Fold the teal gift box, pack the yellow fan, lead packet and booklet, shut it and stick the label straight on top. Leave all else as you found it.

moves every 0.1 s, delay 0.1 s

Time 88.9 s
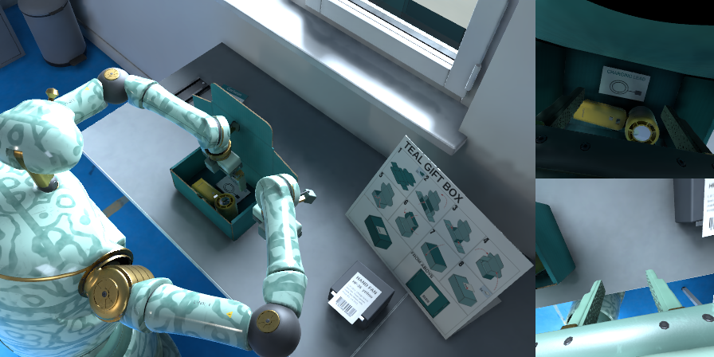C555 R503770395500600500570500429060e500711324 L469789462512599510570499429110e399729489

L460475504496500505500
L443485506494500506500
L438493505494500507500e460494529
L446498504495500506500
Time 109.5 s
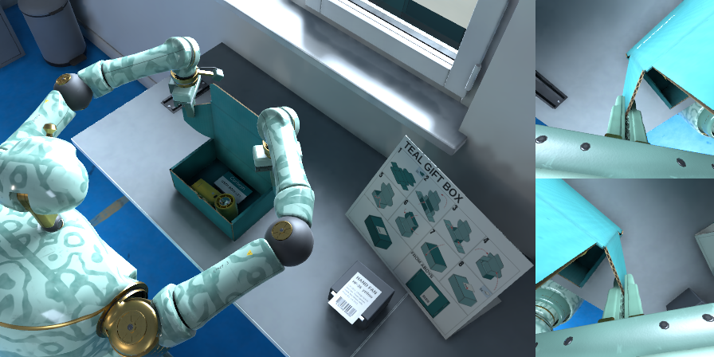C555 R502764436499600499600501506003e507707364 L443764495500600500492500400002e375726479

R482499503499534500500 L503499480499466501500
R482500505499534499500 L505499481499466501500
R483500507500534499500 L507499482500467501500
R484501509501534498500 L509499482501466500500
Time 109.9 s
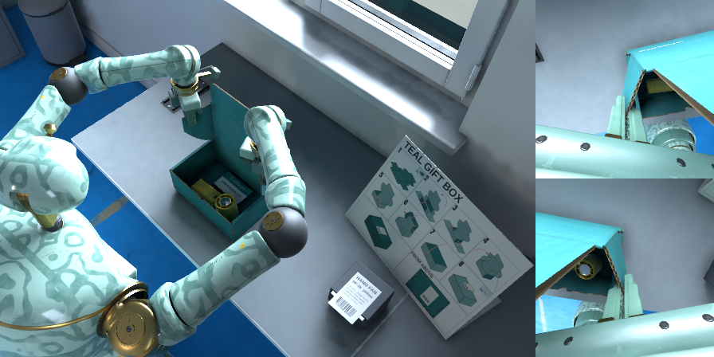C555 R495764437499600499591501458003e504702366 L444764487500600499541500409002e374721479

R484502508503531497500 L508502483502468498500
R484509501510524490500 L501508482508477490500
R483516493517515483500 L492515481514486483500e466510513
R483522486521506478500 L486521482519493478500e458520515
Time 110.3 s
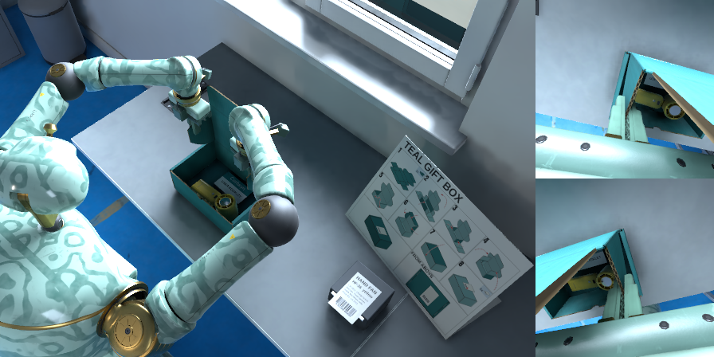C555 R488765440505600505564501423003e500696368 L447765481506600507576500435002e372717479

R485526484521502477500e494488497 L485525485521498477500
R488530485522500476500e494500510 L486529487522500476500
R489529488521500477500e496519525 L488529489521500477500
R492525492517500482500e499529528 L491524492517500481500
